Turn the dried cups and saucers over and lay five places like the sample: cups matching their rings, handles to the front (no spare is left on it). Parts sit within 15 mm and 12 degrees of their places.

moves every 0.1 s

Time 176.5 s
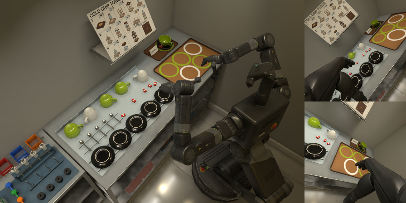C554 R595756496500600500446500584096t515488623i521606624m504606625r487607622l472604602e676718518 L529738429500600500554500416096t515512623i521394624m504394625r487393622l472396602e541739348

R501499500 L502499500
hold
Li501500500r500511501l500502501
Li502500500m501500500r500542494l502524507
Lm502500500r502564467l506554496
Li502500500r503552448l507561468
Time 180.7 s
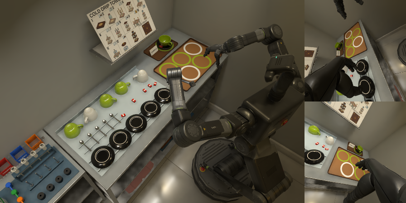C554 R595735496500600500446500584096t515488623i521606624m504606625r487607622l472604602e677701514 L533748449479597491463484408051t515486624i524420625m506420625r490460566l478461560e541706356

L505519513497519504500
L504519513497518504500
L504520513497518503500
L505519513497519503500
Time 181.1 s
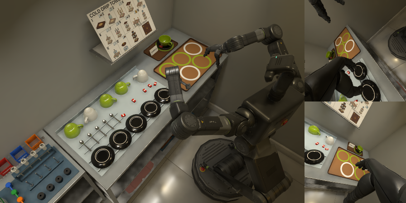C554 R595735496500600500446500584096t515488623i521606624m504606625r487607622l472604602e677701514 L534757454472596493441477423052t515486624i524420625m506420625r490460566l478461560e539703365

L505519512497518503500
L505519512497518503500
L504520512496518503500
L504520512496519503500
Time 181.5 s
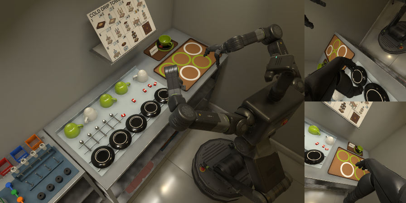C554 R595735496500600500446500584096t515488623i521606624m504606625r487607622l472604602e677700514 L535766460467594496424471442052t515486624i524420625m506420625r490460566l478461560e537702375

L505519512497519503500
L505519512497518503500
L505519512497518503500
L504520512497519503500
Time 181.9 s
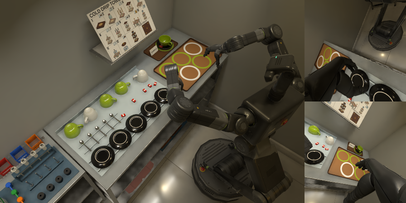C554 R595735496500600500446500584096t515488623i521606624m504606625r487607622l472604602e677700514 L536774465462593501413465467052t515486624i524420625m506420625r490460566l478461560e536703386

L504519512497519503500
L504519513497518504500
L504519512497518504500
L504520512497519503500
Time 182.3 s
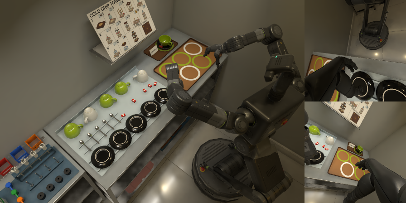C554 R595735496500600500446500584096t515488623i521606624m504606625r487607622l472604602e677700514 L537783471459591507409459493052t515486624i524420625m506420625r490460566l478461560e536705397

L504519512497518503500
L504519512497518503500
L504519512497519503500
L504520512497518503500
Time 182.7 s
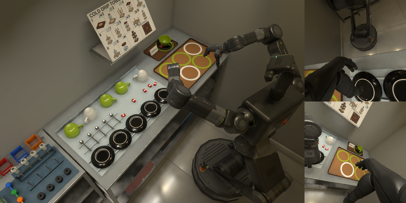C554 R595735496500600500446500584096t515488623i521606624m504606625r487607622l472604602e677700514 L538792477459590514412456520052t515486624i524420625m506420625r490460566l478461560e537709408

L504517510497515503500
L503511507498511502500
L502505504499507502500
hold
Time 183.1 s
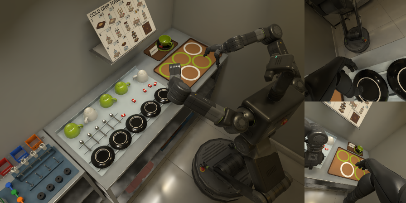C554 R595735496500600500446500584096t515488623i521606624m504606625r487607622l472604602e677700514 L539798480458589518419455536052t515486624i524420625m506420625r490460566l478461560e538712415

hold
hold
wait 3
L502498499
L502497499
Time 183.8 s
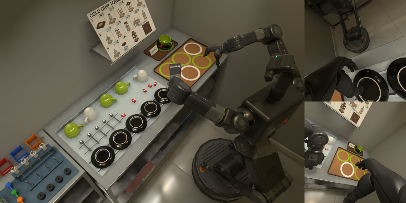C554 R595735496500600500446500584096t515488623i521606624m504606625r487607622l472604602e677700514 L539798480458589518419454536052t515486624i524420625m506420625r490460566l478461560e538712415

hold
hold
R502499500499501500500 L502501500
R501502499493503502500t500506501i500494501m500494500r500494500l500496502 L502511501
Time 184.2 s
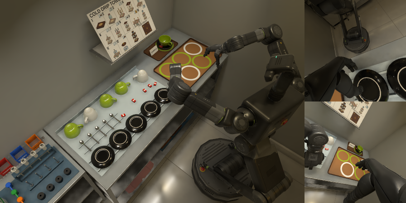C554 R595735496500600499446501584096t515488623i521606624m504606625r487607622l472604602e677700514 L539797480458589518419454536052t515486624i524420625m506420625r490460566l478461560e538712415

R500505499486505504500t500511501i500489501m500488500r500488500l500491504 L501521501
R500507499482506504500t500511501i500488501m500488500r500488500 L500526502500501500500
R500507499482506504500t500512500i500488500m500488500r500488500 L499524503
R500507498482506505500t500512500i500489500m500488500r500488500l501495503 L497518503
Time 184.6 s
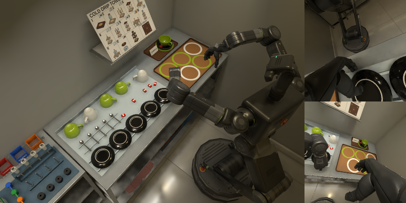C554 R594738495494597477453518586077t515501624i521592626m504593625r488593622l472596606e679706518 L539808481459589519419455537052t515486624i524420625m506420625r490460566l478461560e538717418

R500506498482506505500t500512500i500489500m500488500r500488500l501491503 L495510503t500498500i500502500m500503500
R501507497482507505500t500513500i500489500m500488500r500488500l501486503 L496505502501500501500t500495500l500500499
R501507498482507505500t500511500i500489500m500488500r500488500l500484501 L499502501501500502500t501489499i499505500m500505499r500500498l501500498
R500508498482506505500t500510500i500489500m500488500r500489500l500488500 L500503499502500504500t501479497i499509499m500509498r500500497l501500497
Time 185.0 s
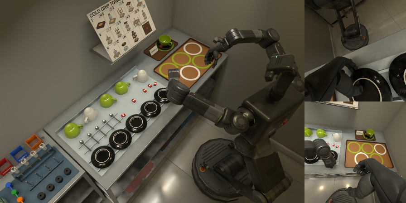C554 R594741493484587453459538583047t515516624i521578626m504578625r488578622l473581610e682715522 L537810482457588520420453536048t515485624i524422625m506422625r490460565l478461559e538719419

R499508499482506504500t500508500i500494500m500495500r500495500l500491500 L500503499502500505500t502470493i499513498m500513496r500500497
R499509498482506504500t500502500i500496500m500496500r500496500 L500502499503500506500r500500497l501500497
R500508498482507505500t500503500 L500502499503500506500t503470493i499513498m500513497r500500497
R500508497482507505500t500503499i500496499m500497499 L500503499503500507500t503473493i499513497m499513496l501499498
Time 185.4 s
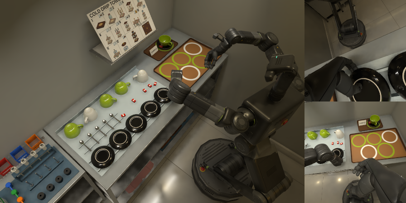C554 R593744491474570434464557574034t515522624i521571626m504570625r488571622l473572609e686724525 L537811483449583524425444534038t514479624i523426625m506425625r490460561l479461555e538716419

R499508497482506505500t500501500i500499500m500499500 L501503499503500507500i499513497r500500497l500500498e502497502
R499509497482506504500t500501500 L501502499502500504500l500500498
R500509497482506504500 L500501498500500501500
R499508496482506505500 L499501499m500508498r500499498l500499498
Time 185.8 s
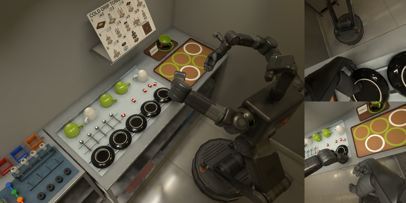C554 R592747490464549421466572560031t515524624i521570626m504570625r488570622l473572609e690734527 L536811483443578527429437532032t514476623i523429624m506429624r490460559l479460553e539714419

R499510496482507505500
R500510496482507505500
R500509496482506505500 Lr500499499l500499499
R499509496482506504500
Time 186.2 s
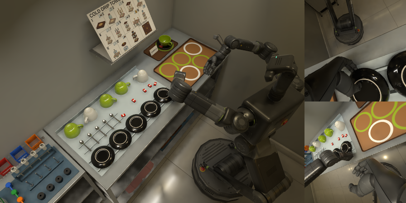C554 R591751488454524415466584542030t515524624i521570626m504570625r488570622l473572609e696746528 L536811483443578527429437532032t515476623i523429624m506429624r490459557l478459552e539714419

R499509496482506504500
R499509495483506505500 Lr499499499
R499509495483507505500
R499509495482507504500
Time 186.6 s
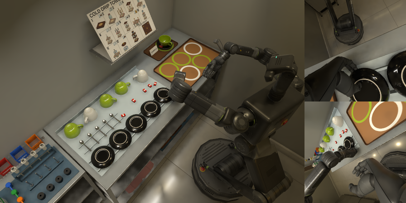C554 R590754487445499417464590523030t515524624i521570626m504570625r488570622l473572609e701757527 L536811483443578527429437532032t515476623i523429624m506429624r490458556l478459551e539714419

R499510494482506504500 L499500499
R499510494482506505500 L499495499
R499509494482506505500 L498488499
R499509494482507505500 L498484500t504475493i499515497m500513496r500499500
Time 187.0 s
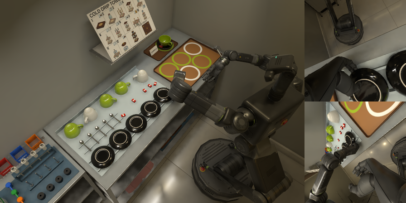C554 R589757485438474426459591502030t515524624i521570626m504570625r488570622l473572609e705768523 L536809483443578526429437532027t515472623i523430624m506429624r490458556l478459551e539713418

R499509493482507505500 L498483500
R499509493482506505500 L498479500t503480494i498514497m500514496
R498508493482506504500 L498475500t503479493i498513497
R499508493482506504500e505523485 L497469501
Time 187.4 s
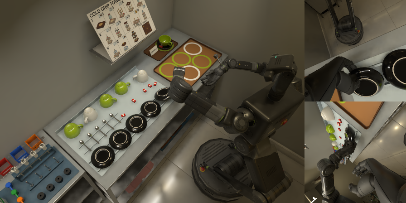C554 R588760483434452442453587482030t515524624i521570626m504570625r488570622l473572609e708780518 L534801483443578526429437532013t514466622i523437623m506438623r490457556l478459551e539710416

R499508492482506505500 L496462502t504480493i499511497m499508497
R499509493482507505500 L497456502500499499500m499508498
R499509493482507505500 L500454502500498499500t502484494
R499508493482506505500 L506451502500494497500t502485494i499507499m500508498
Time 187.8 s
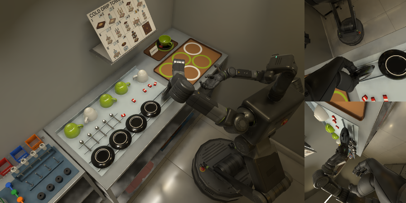C554 R587763481433435463445576465030t515524624i521570626m504570625r488570622l473572609e710791509 L533784484444579526428438531001t516458621i522442623m506441623r490457556l478459551e541703412

R498507493482506504500 L513450501500491494500t501484493i499508498e503490494
R498507492482507504500 L520449500500488492500t501484494i499510497m500509497e502493495
R498507492482507505500 L524452499499485490500i499512495m499509496e504491497
R499507492482506505500 L527456499499484490500t501483493i499512496m499510496e505491499
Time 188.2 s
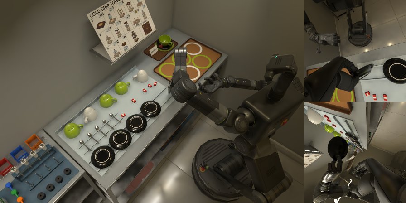C554 R586766479435425488437562452030t515524624i521570626m504570625r488570622l473572609e710803497 L540764484449585516417447518000t516457621i523442624m506442623r490457556l478459551e542699409

R499507493483506504500 L528460499500484489500t501482492i498513496m499510496e502496499
R499506495487505503500 L528464499500483489500i498512496e501497498
R499503496491503503500 L527466499500483489500e503494498
L527468499500484490500e501497498
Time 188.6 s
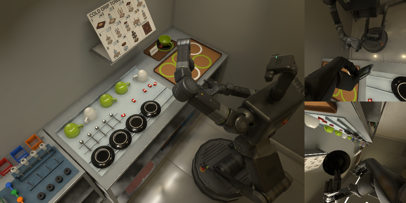C554 R585769478439422508431548446030t515524624i521570626m504570625r488570622l473572609e708812482 L552748484461592506408461497000t516457622i523443624m506443624r490457556l478459551e543697408

L527469499500484489500e500499497
R502498500500501500500 L527471499500484489500e501496496
L528475499500484489500e499499496
R501499499 L528480498500484489500e496503495
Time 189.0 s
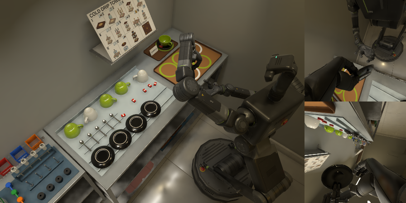C554 R585769478439421510430547446030t515524624i521570626m504570625r488570622l473572609e708813481 L564737483476597498406476475000t516457622i523443624m506443624r490457556l478459551e543696407

L526486498500484489500e496503493
L521489498500487492500
L514492498500492495500
L508496499500496497500
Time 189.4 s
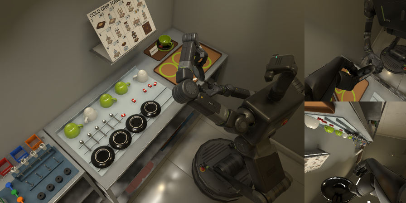C554 R585769477439421510431547446030t515524624i521570626m504570625r488570622l473572609e708813481 L573733483488599495410487458000t516457622i523443624m506443624r490457556l478459551e542696404

hold
hold
hold
hold
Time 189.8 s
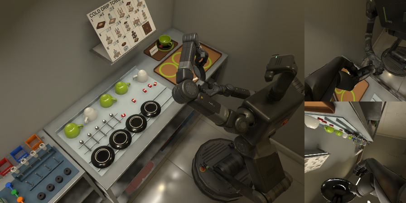C554 R585769478439422510431547446030t515524624i521570626m504570625r488570622l473572609e708813481 L573733483490599495411488457000t516457622i523443624m506443624r490457556l478459551e542696404

hold
R502498499
Lt500481491i498513495m500510495
R502498499
hold
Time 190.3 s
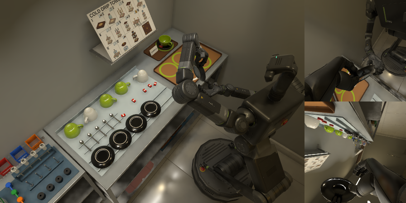C554 R585769477439422510431547446030t515524624i521570626m504570625r488570622l473572609e708813482 L573733483490599495411488457000t516457622i523443625m507443624r490457556l478459551e542696404

hold
B501500501
B507504505
B519510512
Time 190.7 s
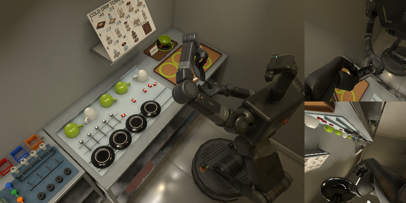C554 R585768477439421509431547446030t515524624i521570626m504570625r488570622l473572609e707813482 L573732482489599495411488456000t516457622i523443625m507443624r490457556l478459551e541696404

B533517520
B544522528
B550526532
B551527532
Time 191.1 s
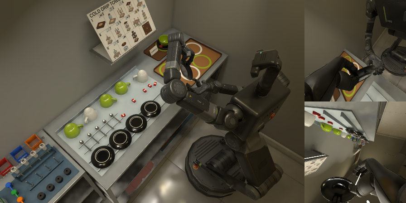C554 R562769481438422505435547440030t515524624i521570626m504570625r488570622l473572609e684813495 L549733486490599494414488450000t516457622i523443625m507443624r490457556l478459551e525696404

B548525530
B540520526
B529515520
B516508511
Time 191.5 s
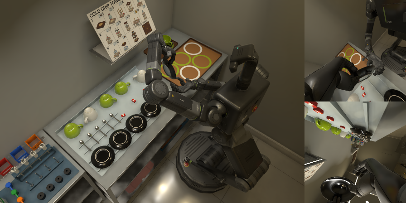C554 R539769483438422500440548435030t515524624i521570626m504570625r488570622l473572609e660813506 L525733486491599493419489443000t516457622i523443625m507443624r490457556l478459551e508696403

hold
hold
hold
hold
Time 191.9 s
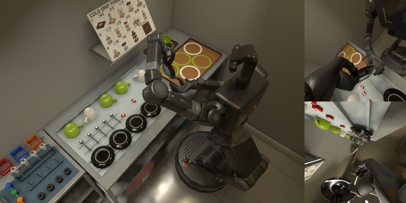C554 R539768482438421499440547435030t515524624i521570626m504570625r488570622l473572609e659813507 L526732485490599494419488443000t516457622i523443625m507443624r490457556l478459551e508696403

hold
hold
hold
hold
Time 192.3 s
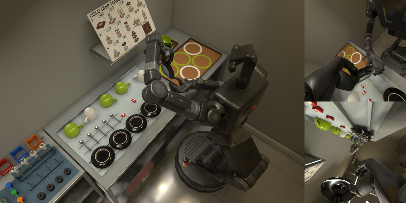C554 R538769483438422500441547435030t515524624i521570626m504570625r488570622l473572609e658813507 L525733486491599493419488443000t516457622i523443625m507443624r490457556l478459551e507696403

hold
R496491500502501497500 Lt501477488i498515493m498512494
R491484502504502494500 Lt502476488m498513494
R491483503504502496500 Lt502474487i498517492m499514493
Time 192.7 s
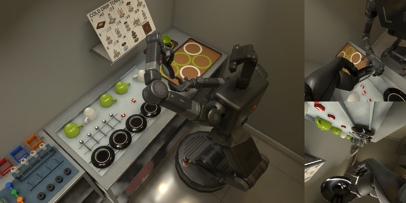C554 R536765482435424498442552437030t515524624i521570626m504570625r488570622l473572609e655806518 L525733486491599493419488443000t515457622i523444624m506443624r490457556l478459551e507696403

R492488502t500502500i500496500m500497500r500497500l500498500 Li497516493
R493489499t500505500i500494500m500495500r500495500l500496500
R493489499500500500500i500494500m500495500r500495500l500495500 Li496515493
R496492500t500504500i500494500m500495500r500495500l500495500
